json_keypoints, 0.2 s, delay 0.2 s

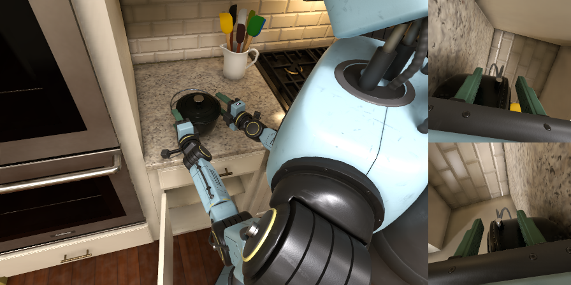R 408 -345 1011, 93 -37 -8, -7 4 -100, 55. L 491 -174 1012, 81 -58 -9, 8 -5 100, 55. Camera 73 358 1678, 28 -58 -76, -87 -50 6
{"right": {"points": [296.7, -300.2, 1020.7, 410.4, -346.1, 1048.3, 405.0, -343.3, 973.5]}, "left": {"points": [394.4, -103.6, 1023.3, 494.2, -175.5, 1049.2, 488.2, -171.7, 974.7]}}

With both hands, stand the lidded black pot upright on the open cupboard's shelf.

{"right": {"points": [301.5, -301.6, 1019.8, 415.3, -347.5, 1047.3, 409.8, -344.7, 972.5]}, "left": {"points": [398.0, -106.6, 1022.8, 497.8, -178.5, 1048.7, 491.8, -174.7, 974.1]}}
